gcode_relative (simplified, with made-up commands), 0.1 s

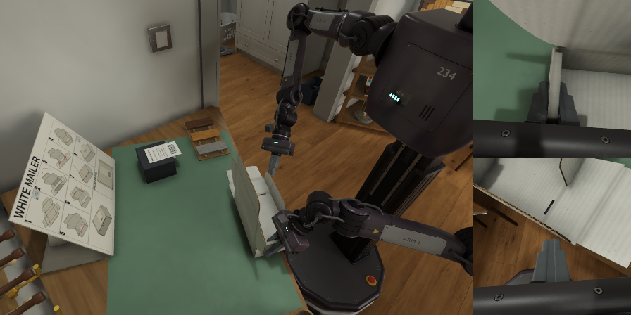R 339 -211 820, 50 52 -69, 45 -84 -31, 0. L 506 32 806, 54 -10 -83, -18 -98 0, 9. Base. Camera 790 290 1529, -36 -61 -70, -89 45 6

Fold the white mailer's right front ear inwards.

T1 G91 G1 X17.1 Y4.7 Z-0.3 A-1.0 B0.9 C2.5 S0.0
T2 G91 G1 X0.0 Y0.0 Z0.0 A0.0 B0.0 C0.0 S6.1
